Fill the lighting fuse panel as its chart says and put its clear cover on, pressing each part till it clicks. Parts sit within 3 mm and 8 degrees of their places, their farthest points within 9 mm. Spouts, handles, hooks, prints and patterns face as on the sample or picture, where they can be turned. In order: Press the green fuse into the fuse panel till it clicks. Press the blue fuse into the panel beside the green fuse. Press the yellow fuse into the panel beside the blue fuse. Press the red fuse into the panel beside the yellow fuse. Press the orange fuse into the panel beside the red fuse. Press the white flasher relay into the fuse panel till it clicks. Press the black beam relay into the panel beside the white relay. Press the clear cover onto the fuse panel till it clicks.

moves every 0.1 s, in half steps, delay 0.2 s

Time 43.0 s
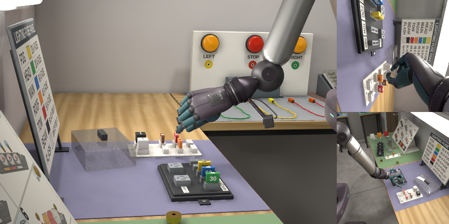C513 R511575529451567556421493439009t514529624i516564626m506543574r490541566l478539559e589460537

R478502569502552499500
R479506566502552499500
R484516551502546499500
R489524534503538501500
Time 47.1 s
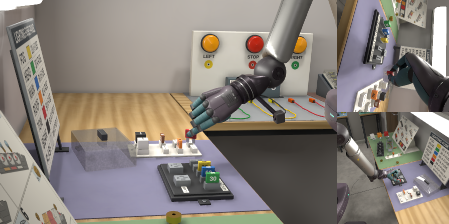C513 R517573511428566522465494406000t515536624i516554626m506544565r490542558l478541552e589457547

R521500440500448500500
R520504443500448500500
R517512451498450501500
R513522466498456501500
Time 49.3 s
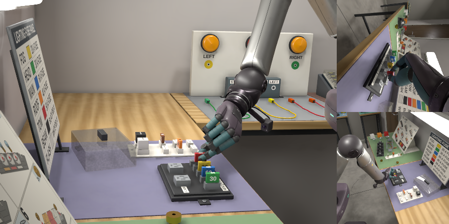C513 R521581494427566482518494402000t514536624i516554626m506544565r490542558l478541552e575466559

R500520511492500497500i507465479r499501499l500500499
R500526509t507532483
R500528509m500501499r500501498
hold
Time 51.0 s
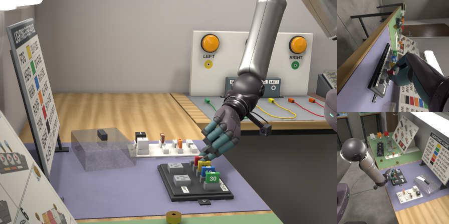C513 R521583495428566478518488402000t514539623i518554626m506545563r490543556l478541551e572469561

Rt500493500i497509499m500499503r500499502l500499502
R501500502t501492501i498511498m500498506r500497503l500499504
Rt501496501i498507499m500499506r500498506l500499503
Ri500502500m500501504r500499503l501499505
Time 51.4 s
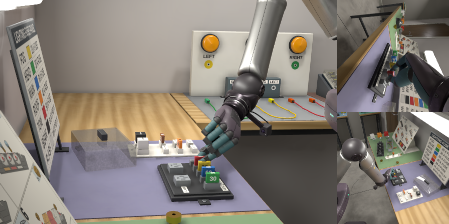C513 R521584495428566479518488402003t513534623i516558626m506545564r490543556l478541552e572469561

Rm500501503r500500502
R504496500m500500502r500500502l501499504
Rm500500502l500500502
R503496501m500500502r500500502
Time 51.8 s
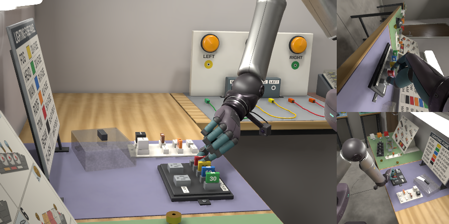C513 R521584495428566479518488402009t514530624i515563625m506545570r490541561l479539557e572469561

R503490501i499502500r500500502
R503482501r500500502
R503472501m500499501r500500502
R501468502
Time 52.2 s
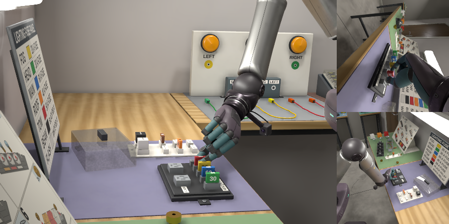C513 R521583495428566478518488402009t514530624i515563625m507544573r490540564l479539559e573468561

R501472502i500499500m500499501
hold
hold
R503496501
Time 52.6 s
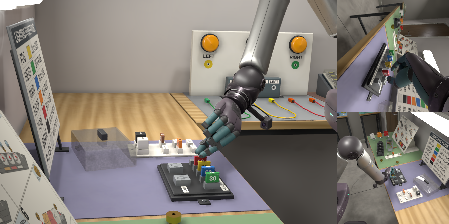C513 R521579495428566479518488402009t514530624i515564625m507544574r490540566l479539559e576466562

hold
hold
R503490501500508500500
R502484504500516500500
R498482514500528500500
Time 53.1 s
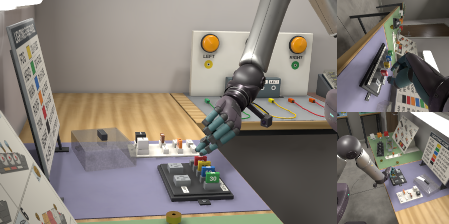C513 R521578495428566479518488402009t514530624i515563625m507543574r490540566l479539559e577465562

R494486527502540499500
R490492537502546499500
R488494543502550499500
R486496546503552501500
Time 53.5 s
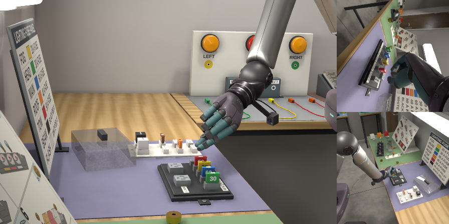C513 R520576498426567493499488401009t514530624i515563625m507543574r490540566l479539559e581461557

R486498546504554500500
R486498546504554498500
R487498545504552498500
R486498546502552499500
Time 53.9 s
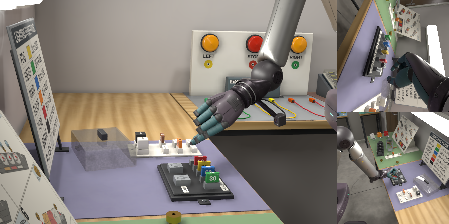C513 R517575506428567515471490405009t514530624i515563625m507543574r490540566l479539559e585459549

R486498546502552499500
R484498547502554499500
R484498547502554499500
R484498547504552498500e507508462
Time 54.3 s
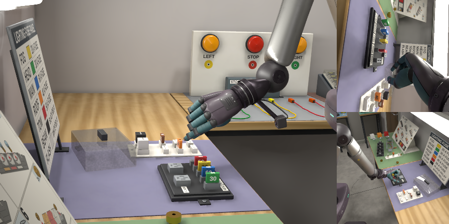C513 R515575514436568536445491417009t514530624i515563625m507543574r490540566l479539559e588459541

R483498545504552498500e504510465
R484498547504552498500
R484498547502552499500
R482498548502552499500
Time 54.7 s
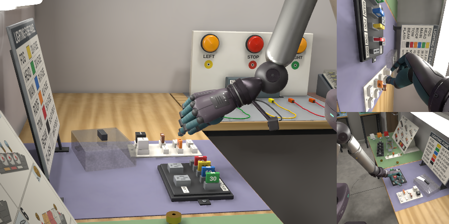C513 R513575522449567554423493436009t514530624i515563625m507543574r490540566l479539559e589460536

R484500547502552499500
R484508542504552498500
R487514534502550499500
R490522522502544499500
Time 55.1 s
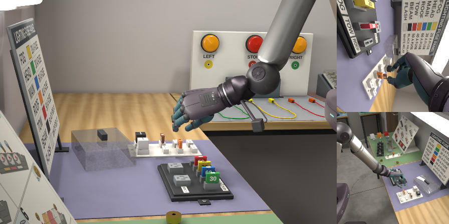C513 R510575530467567567408494461009t514530624i515563625m507543574r490540566l479539559e588462531

R494524511502534499500
R500520504
R503510501500510500500
hold
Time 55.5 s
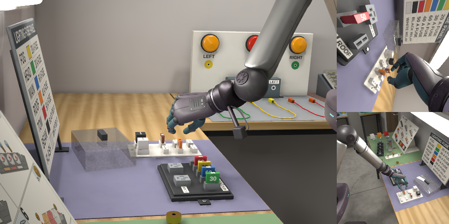C513 R509579533482566573402495481009t514530624i515563625m507543574r490540566l479539559e583468528

hold
hold
R501514502
R501526502t501504500i501496500
R501534502
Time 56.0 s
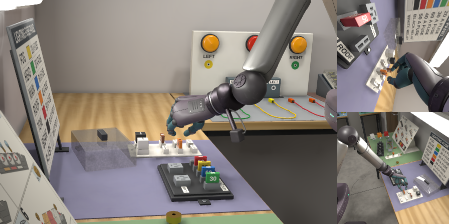C513 R509580533484567573402495482009t514530624i515563625m507543574r490540566l479539559e583468527

R503530501i500495500
R503522503t500503500i500496500
Ri500496500
Rt500503500i501495500
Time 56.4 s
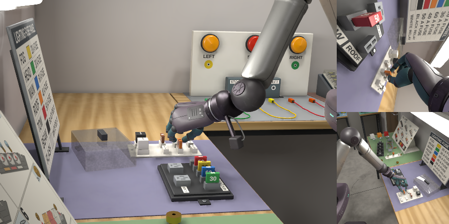C513 R509584533484566573402495482003t515533624i516560625m507543574r490540566l479539559e581471526

Rt500503500i501495500
Rt500499500i500498500
Rt500504499i500495498m500500499r500500499l500500499
R503492501t501506498i501493497m500500497r500500497l500500497
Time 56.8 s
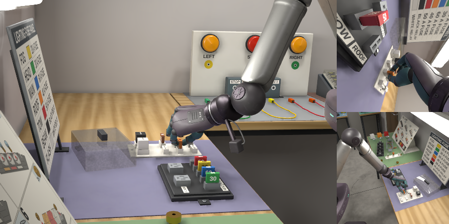C513 R509586533483567573402495482000t515535624i516555626m507543574r490540566l479539559e580472525

R503480501t501507498i501494497l501500497
R503466501500494500500t501508498i501493498m500500497r500500497
R503456503501482502500m500500497r500500497l501501498
R505450502501470502500m500500497l500500498
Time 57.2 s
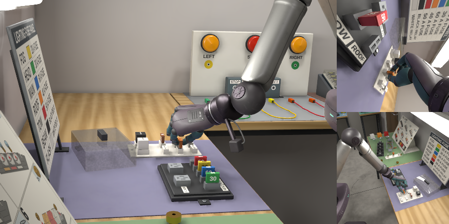C513 R509584533483567573402495482000t515536624i516554625m507543572r490540563l479539557e581471526

R507448501500460500500m500500497r500500497l500500498
R511454495500454500500m500500497l500500498
R516466486500452500500
R520480476498450501500m500501498r499501498l500501499
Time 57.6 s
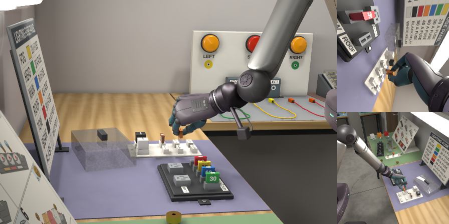C513 R509578533474566570405494470000t515536624i516555626m507543568r491540560l479540555e586465529

R522492466498450501500
R522498461498450501500
R522498461500450500500m500500499r500502499l500501499
R521500460499450498500
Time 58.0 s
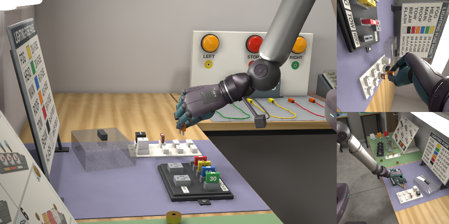C513 R511573528453566559419494442000t515536624i516554626m507544566r490541558l478541553e591459536

R522498461500448500500
R522498461498448501500
R522500461498448501500
R519498460498450501500
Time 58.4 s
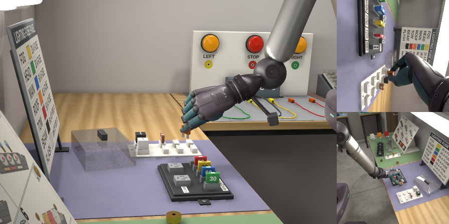C513 R514574521439566544438494422000t515536624i516554626m507544565r490543557l478542552e591457542

R519498460500450500500
R518498461500450500500
R520498462500448500500
R518500463497448499500
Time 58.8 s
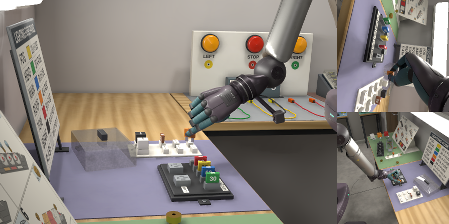C513 R516574514429566525462494408000t515536624i516554626m507544565r490543557l478542552e589457548

R518500463497448499500
R515506469498450501500
R512518477498450501500e458530563
R508526488500456500500e453536561
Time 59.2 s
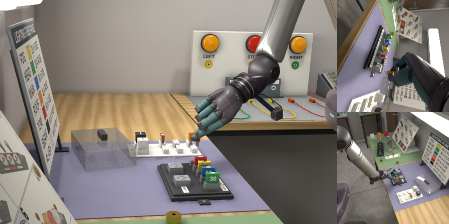C513 R518574507425567504489493401000t515536624i516554626m507544565r490543557l478542552e585459557

R505530496500462500500e454536554
R503524501500474500500
hold
hold
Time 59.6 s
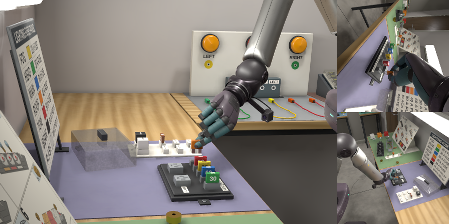C513 R519578503426566486513494401000t515536624i516554626m507544565r490543557l478542552e579464565

hold
hold
hold
R503502501502500499500
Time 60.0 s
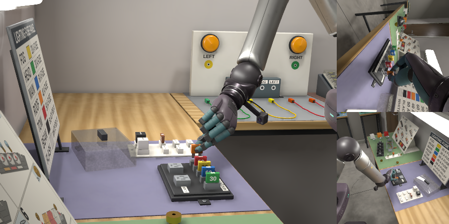C513 R519579503427566483517493402000t515536624i516554626m507544565r490543557l478542552e577465566

R504508498504500500500
R504512498
R504514498
R503510501
hold
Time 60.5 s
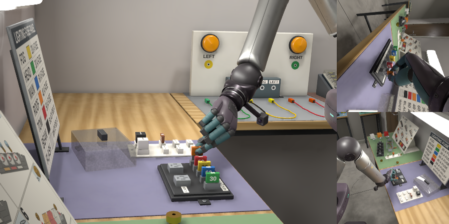C513 R520581503427567484517495402000t515536624i516554626m507544565r490543557l478542552e577465565

hold
hold
R502504505496500500500t503515495i503485494m500500501r500499501l501499501
R501504508490500498500t504526489i505474487
